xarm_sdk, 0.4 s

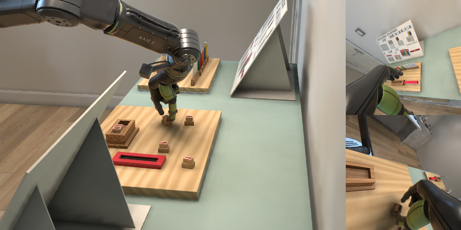R 475 -355 51, 18 7 -98, -25 97 3, 17, tips 15 24 124, 16 69 126, 6 43 74, -10 40 66, -21 39 60. L 425 -37 312, 0 0 -100, -100 0 0, 96, tips 15 12 123, 21 -106 124, 4 -106 125, -13 -107 122, -28 -104 102. Base. Camera 1 -1629 530, 34 88 -34, 93 -36 0
right.set_servo_cartesian([475.1, -355.2, 51.3, 178.5, 11.3, -165.8])
right.set_gripper_position(149)
right.move_thumb(15.4, 24.2, 124.1)
right.move_index(15.7, 68.7, 125.5)
right.move_middle(6.1, 43.3, 73.7)
right.move_ring(-9.9, 40.0, 65.6)
right.move_little(-21.2, 38.8, 59.8)
left.set_servo_cartesian([425.4, -36.8, 312.1, 179.9, 0.1, -89.9])
left.set_gripper_position(850)
left.move_thumb(15.0, 12.0, 123.1)
left.move_index(21.1, -105.7, 124.2)
left.move_middle(4.0, -106.2, 125.3)
left.move_ring(-12.5, -106.9, 121.6)
left.move_little(-28.1, -104.4, 102.2)
base.move(0.0, 0.0, 0.0)

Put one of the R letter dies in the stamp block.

right.set_servo_cartesian([474.8, -355.7, 44.8, 178.4, 11.3, -165.8])
right.set_gripper_position(69)
right.move_thumb(15.4, 30.3, 124.2)
right.move_index(15.5, 60.7, 125.6)
right.move_middle(6.1, 43.3, 73.8)
right.move_ring(-10.0, 39.7, 65.2)
right.move_little(-21.5, 39.5, 59.6)
left.set_servo_cartesian([425.3, -37.0, 312.1, 179.8, 0.1, -89.9])
